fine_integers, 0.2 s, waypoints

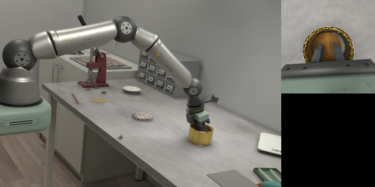R 737 -233 28, 33 -7 -94, -21 -98 0, 26. Base. Camera -359 -1288 610, 56 78 -28, 83 -55 12
73679,-23267,2774,30407,-3154,5300,2638,0,0,0

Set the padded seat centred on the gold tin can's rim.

73679,-23267,6974,30414,-3130,5289,2638,2,8,0
